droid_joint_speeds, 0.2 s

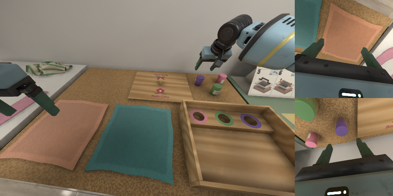R joints 132 38 -90 70 79 -79 38, 713 -312 113, 42 -6 -91, 11 99 -1, 70. L joints 150 68 -88 124 -65 106 -120, 380 309 168, 0 0 -100, 0 100 0, 110. Torso joints 333. Base. Head 0 45. Camera 219 0 376, 71 0 -71, 0 -100 0

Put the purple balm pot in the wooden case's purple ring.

[-0.23, 0.07, -0.02, 0.13, -0.13, 0.19, 0.10, 0.36, 0.00, -0.01, 0.00, -0.01, 0.00, 0.00, 0.00, 0.00, 0.000, 0.000, 0.000, 0.00, 0.00, 0.00]
